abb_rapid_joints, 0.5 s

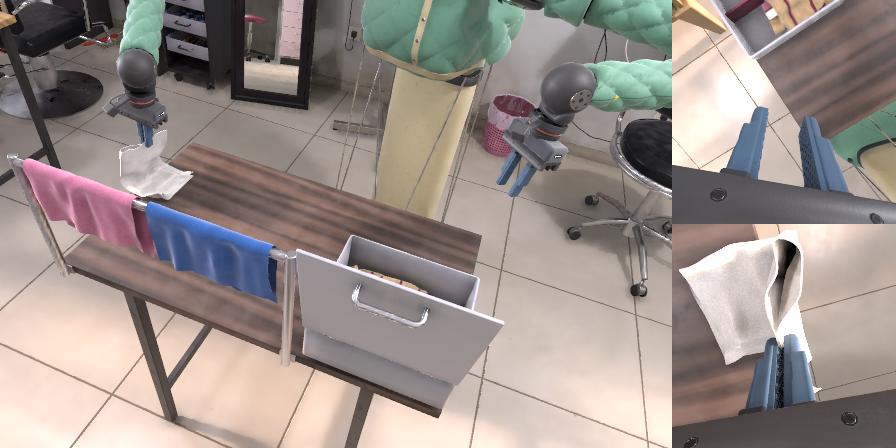R joints 68 60 -87 103 71 -78 31, 730 -393 878, 2 -8 -100, 25 -97 8, 3. L joints 113 97 -119 138 81 -77 14, 488 457 1072, 17 -9 -98, -49 -87 0, 28. Torso joints 781. Camera 1330 587 1653, -62 -38 -69, -60 80 10
T_ROB_R: MoveAbsJ [67.5,60.0,-87.2,103.1,70.8,-78.4,31.3], vmax, fine, tool0;
T_ROB_R: g_MoveTo 3.0;
T_ROB_L: MoveAbsJ [113.3,96.6,-119.2,138.0,80.7,-76.7,13.5], vmax, fine, tool0;
T_ROB_L: g_MoveTo 27.7;
Set_torso [780.8];

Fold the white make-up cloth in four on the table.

T_ROB_R: MoveAbsJ [68.1,54.1,-91.8,105.8,56.2,-88.6,43.4], vmax, fine, tool0;
T_ROB_R: g_MoveTo 5.2;
